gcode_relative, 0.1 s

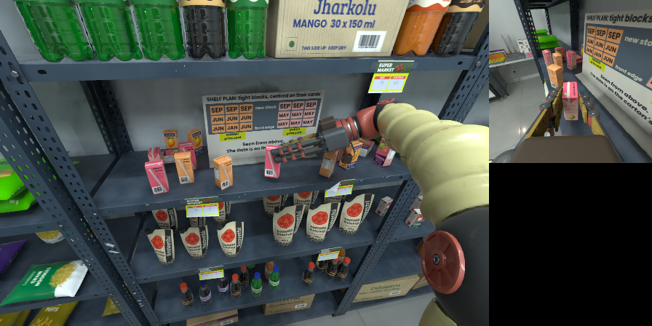R 554 -20 111, 34 83 -44, 92 -39 -1, 32. Base. Head -10 32. Camera 64 174 396, 83 -15 -53, -17 -98 0

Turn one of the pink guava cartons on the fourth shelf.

G91 G1 X0.0 Y0.0 Z0.0 A0.0 B0.0 C0.0 S0.0
